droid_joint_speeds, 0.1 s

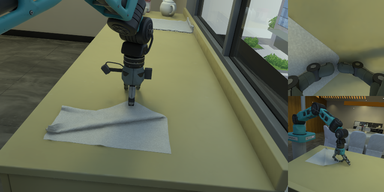R joints 21 69 59 0 52 -25, 616 -232 -1, 1 0 -100, 100 6 1, 3, tips 0 -10 107, 19 84 110, 0 8 109, -19 87 108. Camera -99 -272 385, 89 0 -45, 4 -100 8

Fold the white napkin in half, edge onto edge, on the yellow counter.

[0.01, -0.03, 0.07, -0.04, -0.07, 0.00, 1.00, 0.000, 0.010, 0.004, 0.000, 0.000, 0.000, 0.000, -0.014, -0.001, 0.000, 0.000, 0.000]
